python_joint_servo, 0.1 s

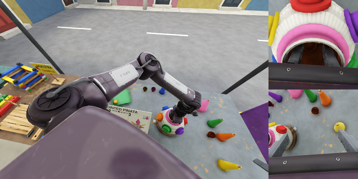R joints 74 115 -89 127 -39 6 115, 398 -401 1089, 54 26 -80, -10 -92 -37, 110. L joints 83 -1 -118 73 -62 1 98, 459 -33 899, 0 0 -100, -92 -39 0, 41. Torso joints 863. Base. Head 40 54. Camera 111 44 1565, 45 38 -81, 64 -77 0
right.servo_j([1.290, 2.004, -1.557, 2.218, -0.678, 0.102, 2.009])
right.gripper.move(0.110)
left.servo_j([1.453, -0.009, -2.054, 1.267, -1.076, 0.021, 1.715])
left.gripper.move(0.041)
torso.move(0.863)
base.move(0.000, 0.000, 0.000)
head.move(0.694, 0.936)

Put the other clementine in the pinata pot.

pass
